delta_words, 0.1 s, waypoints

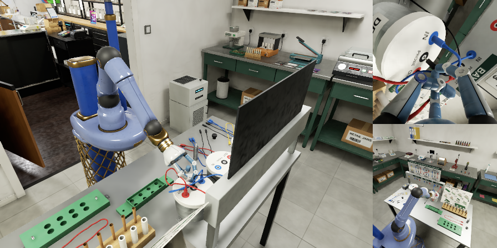R 31 636 653, 63 55 -55, 39 -84 -38, 14, tips 0 28 100, 7 5 143, -7 5 143. Base. Camera 794, 1 51 86, 100 -2 0

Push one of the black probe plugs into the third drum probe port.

R down 5 tipaway 0 close 2t500500500i486498492m514497492 B500500500
